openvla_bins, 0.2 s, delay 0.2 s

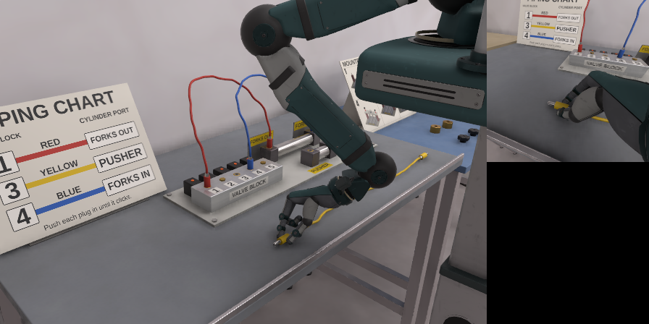R 94 159 972, -46 89 -5, -68 -31 67, 4, tips 16 33 125, 16 60 127, 6 44 74. Base. Camera 1403, 1 -91 -41

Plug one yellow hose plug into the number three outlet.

128 128 128 128 128 128 0 129 132 126 129 124 126 128 128 127 128 128 128
